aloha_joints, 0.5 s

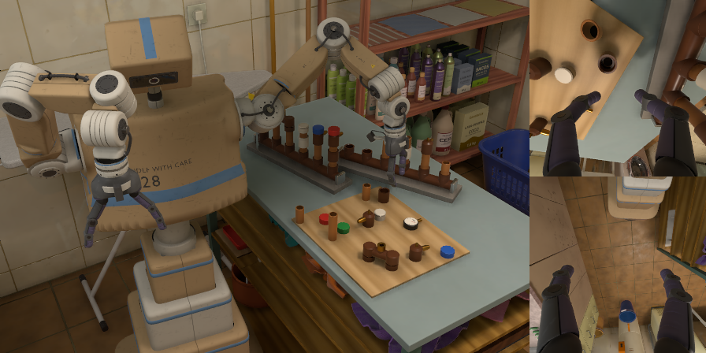R joints 149 3 -120 77 -84 60 61, 382 -144 1116, 0 0 -100, 0 100 0, 126, tips 0 -74 146, 0 74 147. L joints 37 130 -65 109 -54 16 35, 122 663 896, 5 12 -99, -64 77 6, 50, tips 0 34 146, 0 -33 146. Torso joints 427. Base. Camera 1363 -179 1826, -80 27 -53, 35 94 -4
[0.643, 2.261, -1.134, 1.910, -0.938, 0.271, 0.611, 0.40, 0.000, 0.034, 0.146, 0.000, -0.033, 0.146, 2.594, 0.061, -2.102, 1.352, -1.467, 1.039, 1.064, 1.00, 0.000, -0.074, 0.146, 0.000, 0.074, 0.147, 0.427, 0.000, 0.000, 0.000]

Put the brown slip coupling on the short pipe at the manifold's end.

[0.811, 2.310, -1.345, 2.106, -0.847, 0.106, 0.884, 0.40, 0.000, 0.033, 0.146, 0.000, -0.033, 0.146, 2.592, 0.059, -2.103, 1.350, -1.466, 1.038, 1.064, 1.00, 0.000, -0.074, 0.146, 0.000, 0.074, 0.147, 0.427, 0.000, 0.000, 0.000]
